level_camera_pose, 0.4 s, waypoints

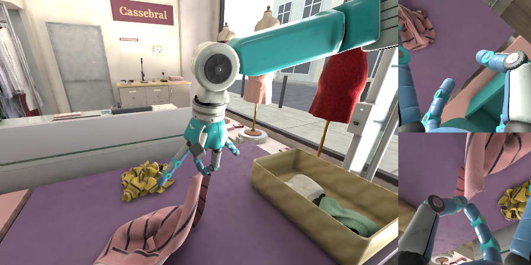R 9 216 319, -6 99 12, -55 -13 82, 0, tips 0 -5 122, 96 0 108, 0 9 122, -96 0 108. L -315 145 9, 29 94 15, 27 7 -96, 40, tips 0 27 123, 90 0 114, 0 -27 123, -92 0 112. Base. Head -25 22. Camera 1225, 0 38 93, 100 0 0
R502554330494599512445487582000t500500500i500500500m500500500r500500500 L421536252529594515527507404040t500500500i500500500m500500500r500500500 B500500500 E500500

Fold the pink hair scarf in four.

R511563334496600507445491583000t500507496m500490495 Li504500496r497500497
